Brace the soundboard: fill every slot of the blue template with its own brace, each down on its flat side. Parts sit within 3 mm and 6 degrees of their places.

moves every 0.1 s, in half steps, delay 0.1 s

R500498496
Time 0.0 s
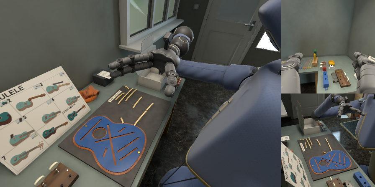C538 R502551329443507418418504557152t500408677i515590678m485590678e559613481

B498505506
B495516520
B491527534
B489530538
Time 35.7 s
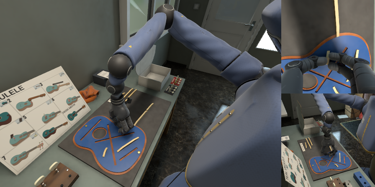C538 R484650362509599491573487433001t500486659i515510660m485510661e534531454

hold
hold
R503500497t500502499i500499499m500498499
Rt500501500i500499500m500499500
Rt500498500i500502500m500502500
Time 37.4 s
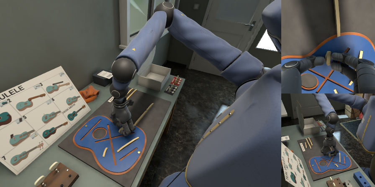C538 R484651362502600499573498432016t500480659i515518660m485519660e533529451

R503498497
R504498494
hold
R502498495
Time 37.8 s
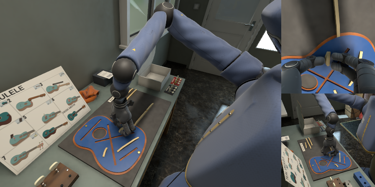C538 R484652362502600499573498432016t500480659i515518660m485519660e533529451

hold
R502496495
hold
R501494497
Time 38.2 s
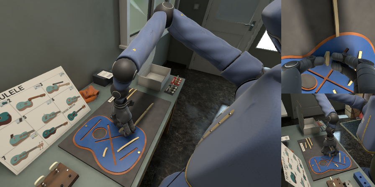C538 R484651361502600499573498432016t500480659i515518660m485519660e533529451

R501494497
R501494497
R500494496
R500494496
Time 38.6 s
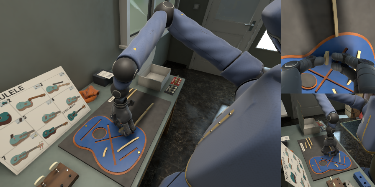C538 R485650361502600499573498432016t500480659i515518660m485519660e533528451

hold
R501496497
hold
hold
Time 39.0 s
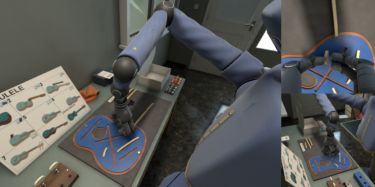C538 R485650361502600499573498432016t500480659i515518660m485519660e533528451

hold
hold
R501500497
R502500499
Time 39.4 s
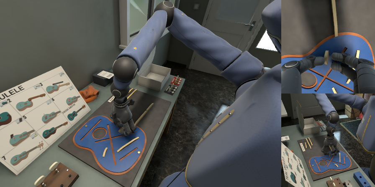C538 R485650361502600499573498432016t500480659i515518660m485519660e533528451

hold
hold
hold
Rt500505500i500495500m500496500
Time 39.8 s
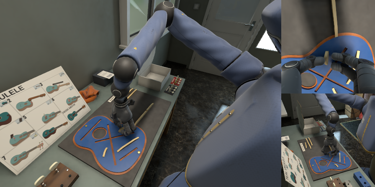C538 R485650361502600499573498432016t500480659i515518660m485519660e533528451

R500496496
Ri500495500m500496500
R501496497t500498500i500495500m500495500
Ri500495500
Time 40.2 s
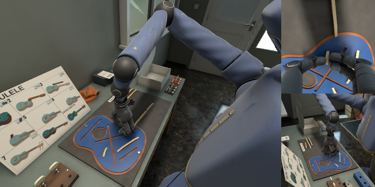C538 R485650361502600499573498432008t500484659i515514660m485515660e533528451

Ri500495500m500495500
Ri500496500m500495500
Rm500495500
Rt500504499i500499499m500500499
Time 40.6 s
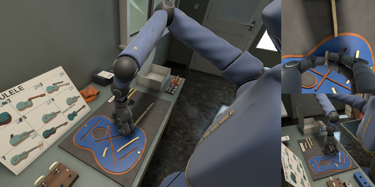C538 R485649361502600499573498432005t500481659i515508660m485509660e533528451

Rt500505500i500499500m500499500
Rt500506500
Rt500501500m500500501
Rt500502498i500497498m500498499
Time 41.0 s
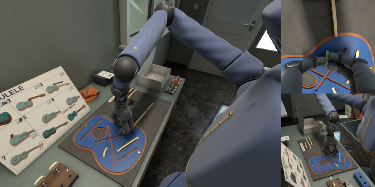C538 R485649361502600499573498432001t500485659i515508661m485508660e533527451

Rt500503497i500496497
R499496498t500504498i500495498m500497499
R499484498i500495498
R501472497
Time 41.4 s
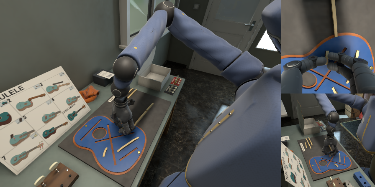C538 R485649361502600499573498432001t500484659i515508661m485508660e534527451

R501472497
R499478498
R497488499501500502500
R497496499
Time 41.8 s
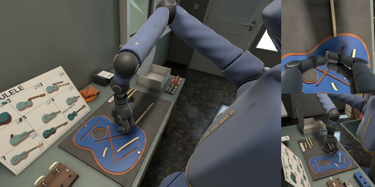C538 R485644361502600499573498432001t500484659i515507661m485508660e535525451

R499506498
R501512497
R501518497
R499520498
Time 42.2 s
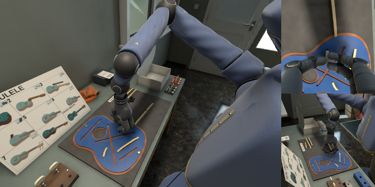C538 R485646361501600499573499432001t500484659i515507661m485508660e534526451

R499514498
Re499500498
hold
hold
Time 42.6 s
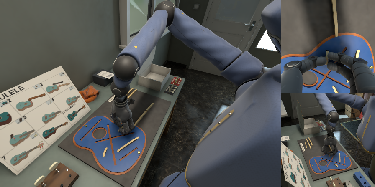C538 R484649361501600499573499432001t500484659i515507661m485508660e534527451

hold
R501500497500498500500
R502502495500496500500
R502502495
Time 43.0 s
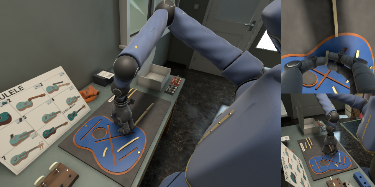C538 R485649361501600499574499433001t500484659i515507661m485508660e534527451

R501502497
R499502498i500495496m500498499
R499502498
R501502497
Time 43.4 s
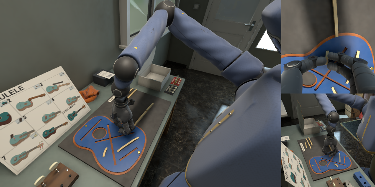C538 R485649361501600499574499433001t500484659i515507660m485508660e533527451

hold
hold
hold
R501502497
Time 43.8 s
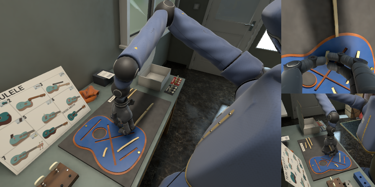C538 R485650361501600499574499433001t500484660i515506659m485507660e533527451

hold
Rt500506497i500497500m500499500
hold
hold
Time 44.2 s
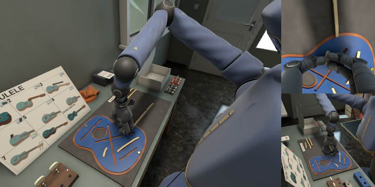C538 R485650361501600499574499433001t500483660i515506659m485507660e533527451

R500496496
R500492496
R500492496506500504500
R501494497510498509500
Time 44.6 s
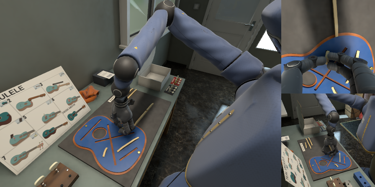C538 R485649361500600499574499433001t500484660i515507660m485507661e533527451

R500496496514496512500e493468468
R501496497514496512500e494456459
R500496496514498512500e494452455
R501498497513498510500e495458457
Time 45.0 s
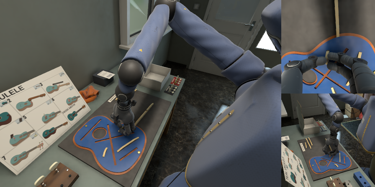C538 R485649361492599508575511435001t500484660i515507661m485507661e532520444

R501498497509498507500
hold
R499498498500500500500
Rt500506496
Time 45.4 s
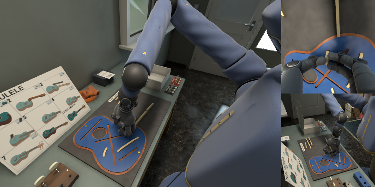C538 R485649361488598513575517437001t500484660i515507661m485508661e531514438

R500498500
R500500500500504500500
R500502500498506501500
R500504500
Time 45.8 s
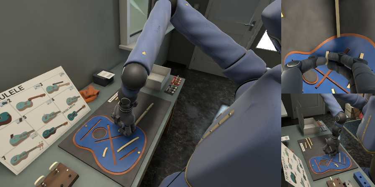C538 R485649361489599513574517435001t500485659i515508661m485508661e531515438

R500504500
R501502497
R500502496
Rt500504497i500494496
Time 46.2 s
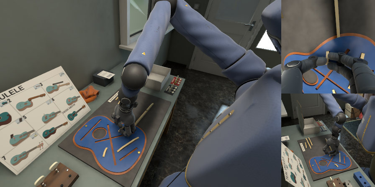C538 R485650361489599512574517434001t500485659i515508661m485508661e531515439

hold
hold
hold
R499500498
R499502498
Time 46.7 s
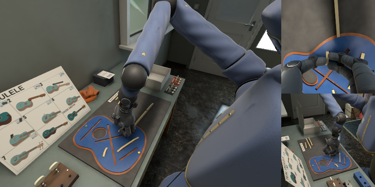C538 R485650361489599512574517434001t500485658i515508661m485509661e531516439

hold
hold
hold
R499494498
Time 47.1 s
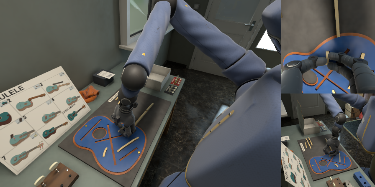C538 R485650361489599512574517434001t500485658i515509661m485509661e531516439

R499490498
R500490500494502496500
R500494500488504492500t500503499
R501496502486506488500
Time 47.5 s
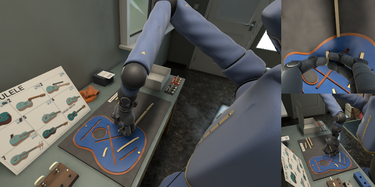C538 R484649361490599511573515434001t500485658i515508661m485509661e532516440

R500498500486506486500
R500498500484504487500
R500500500485504489500
R500498500491504493500
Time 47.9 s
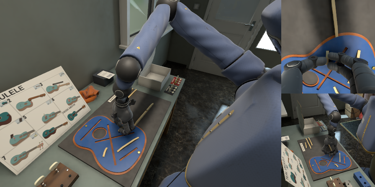C538 R485649362499600500572501430001t500485658i515508661m485508661e535521448

Ri500493495
R500498496
hold
hold
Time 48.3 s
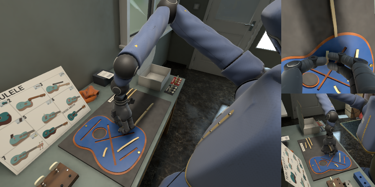C538 R485649362502600496570496429001t500485659i515508661m485508661e536523451

R498500496500498500500
R500502494503496501500
R500502494503498501500
R500502496
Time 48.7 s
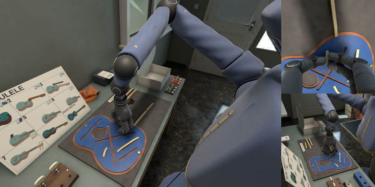C538 R484649361501600497571497430001t500484659i515508660m485508661e535523450

R501502497
R502502499
R501502497
R501502497i500495497
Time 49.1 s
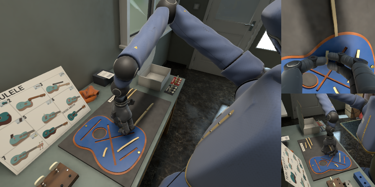C538 R484650361501600497571497430001t500484659i515507660m485508661e535524450

hold
R499500498
hold
R499502498
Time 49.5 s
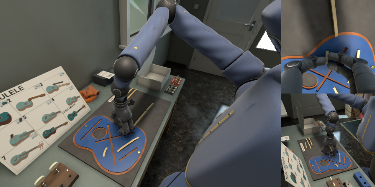C538 R484650361501600497571497430001t500484659i515507660m485508661e535524450

hold
R501500497
hold
hold
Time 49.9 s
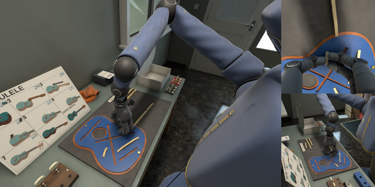C538 R484650361501600497571497430001t500484659i515507660m485508661e535524450

Rt500503499i500496498
R501496497t500501500i500499500m500499500
Rt500499500i500501500m500501500
Rt500498500i500503500m500503500
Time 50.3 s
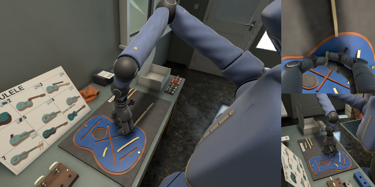C538 R485650361501600497571497430001t500484659i515508660m485508661e535524450

Rt500496500i500504500m500504500
Rt500493500i500511500m500511500
Rt500496499m500510499
Rt500499499
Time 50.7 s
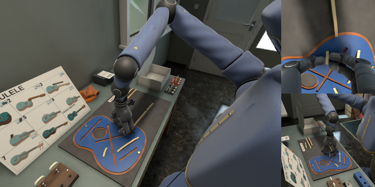C538 R485650361501600497571497430014t500479659i515515660m485515661e535524450

hold
R499496498t500501500m500501500
R499486498
R499478498
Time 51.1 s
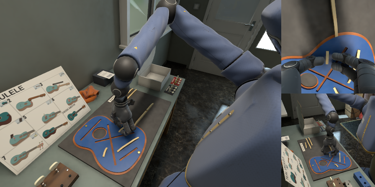C538 R484650361501600497571497430018t500479658i515519660m485520660e535524450

R499476507
R497480523499498498500
R493484551499496498500
R489488574498494496500
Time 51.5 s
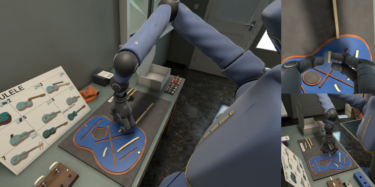C538 R484645365502600496572496431018t500479659i515519660m485520660e537521452

R486488592498492494500e545496546
R482490603498492494500e550494547
R483492606498492496500e549496545
R484494608498492496500
